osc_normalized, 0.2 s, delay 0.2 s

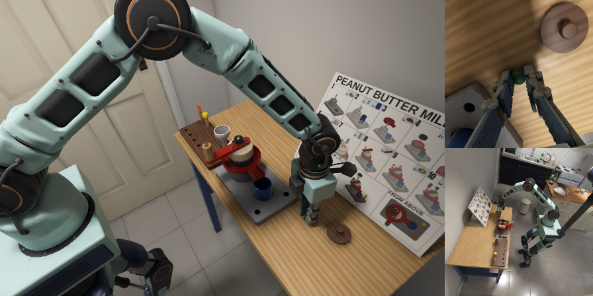R 526 -245 23, 0 0 -100, -34 -94 0, 18. Base. Camera 190 -466 640, 36 65 -67, 79 -59 -16

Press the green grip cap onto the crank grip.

[-0.014, 0.028, 0.086, 0.000, 0.000, 0.000, 0.87, 0.000, 0.000, 0.000]
